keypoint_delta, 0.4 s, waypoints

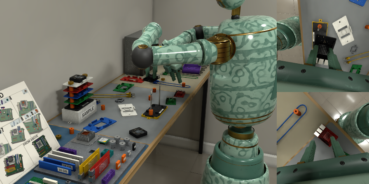R 221 607 1878, 32 92 22, 58 -1 -81, 42. L 65 499 1613, 0 100 1, -85 0 52, 27. Base. Camera 698, 0 34 94, 100 -1 0

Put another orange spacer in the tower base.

R500500500 L500500499505500498495500504 B540546548
